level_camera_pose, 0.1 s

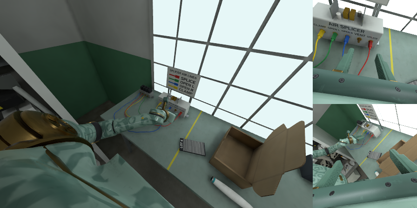R 459 168 61, -50 49 71, 86 35 36, 110. L 101 506 455, 49 58 65, 80 0 -60, 50. Base. Head 37 43. Camera 638, 0 69 73, 100 0 0
R615542265450549571586535536110 L525627364549558565580500440050 B500500500 E500500

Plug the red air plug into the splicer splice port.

L522624362549557566580501440050
